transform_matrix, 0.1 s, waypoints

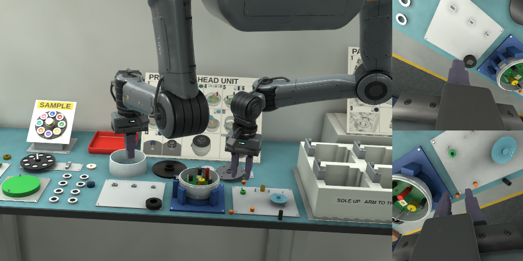R 174 -33 109, 0 -1 -100, -56 -83 1, 28. L 276 271 156, 0 -1 -100, 6 -100 1, 0. Base. Camera -968 487 780, 87 -29 -40, -30 -95 4
right matrix: 0.826 -0.564 0.003 0.174 -0.564 -0.826 -0.010 -0.033 0.008 0.007 -1.000 0.109; gripper: 0.028
left matrix: 0.998 0.063 -0.001 0.276 0.063 -0.998 -0.005 0.271 -0.002 0.005 -1.000 0.156; gripper: 0.000
base: 0.000 0.000 0.000

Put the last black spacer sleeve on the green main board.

right matrix: 0.819 -0.574 0.001 0.078 -0.574 -0.819 -0.004 -0.120 0.003 0.003 -1.000 0.078
left matrix: 0.998 0.057 0.007 0.276 0.057 -0.998 -0.004 0.270 0.007 0.005 -1.000 0.156
